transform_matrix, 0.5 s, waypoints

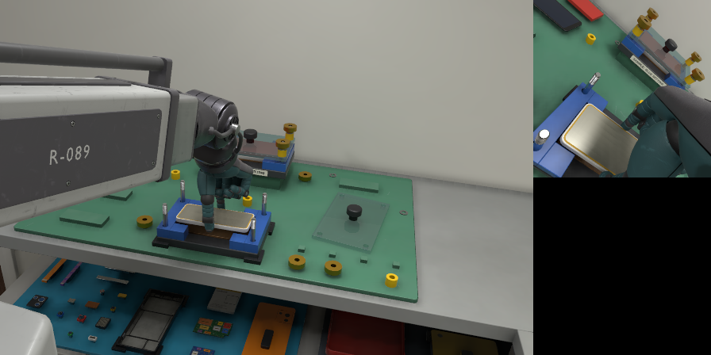R 601 -222 52, -9 2 -100, 96 -27 -9, 29, tips 14 12 122, 15 80 123, 7 32 70, -8 29 64, -17 31 56. Base. Camera -166 -246 536, 88 -7 -47, -5 -100 5
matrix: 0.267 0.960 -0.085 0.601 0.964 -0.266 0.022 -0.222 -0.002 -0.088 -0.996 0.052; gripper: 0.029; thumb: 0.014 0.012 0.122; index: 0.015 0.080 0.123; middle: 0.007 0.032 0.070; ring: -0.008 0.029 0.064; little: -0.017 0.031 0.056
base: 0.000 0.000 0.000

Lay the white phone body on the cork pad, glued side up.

matrix: 0.272 0.962 -0.016 0.601 0.962 -0.272 0.008 -0.223 0.003 -0.017 -1.000 0.045; gripper: 0.014; thumb: 0.016 0.022 0.121; index: 0.016 0.068 0.123; middle: 0.007 0.033 0.069; ring: -0.008 0.029 0.063; little: -0.016 0.031 0.057
